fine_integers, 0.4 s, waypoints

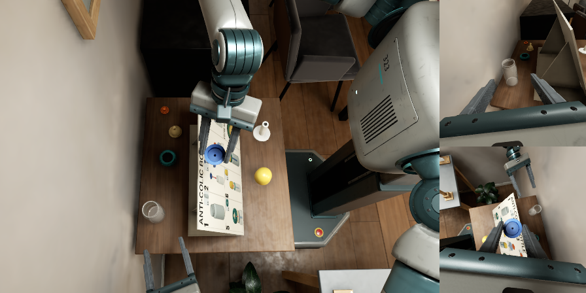R 486 96 426, 12 35 -93, 94 -34 -1, 48. L 626 297 163, 29 -82 -49, -94 -33 1, 92. Base. Camera 501 320 1068, -4 -35 -94, -100 1 4
48629,9554,42613,-23614,-16604,-4447,4817,62641,29684,16323,18831,-13247,10910,9186,0,0,0

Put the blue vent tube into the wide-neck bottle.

57873,12568,37994,-22008,-18402,-4233,4608,66257,23811,9625,18993,-13239,10899,9186,-9,-21,-4
